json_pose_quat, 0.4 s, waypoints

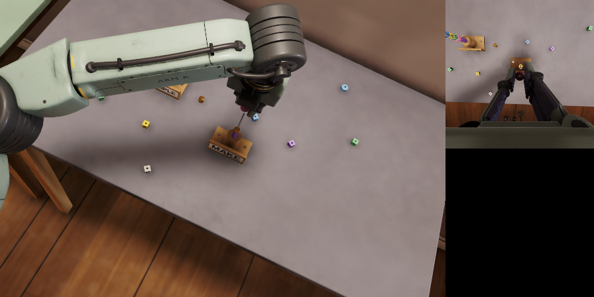R 698 -435 209, 25 -9 -96, -36 -93 0, 16. Camera 310 -287 818, 42 -15 -89, 2 -98 17
{"arm": {"position": [0.698, -0.435, 0.209], "rotation": [0.022, 0.974, -0.180, 0.133], "gripper": 0.016}}

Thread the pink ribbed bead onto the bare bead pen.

{"arm": {"position": [0.698, -0.438, 0.203], "rotation": [0.025, 0.974, -0.180, 0.136], "gripper": 0.012}}
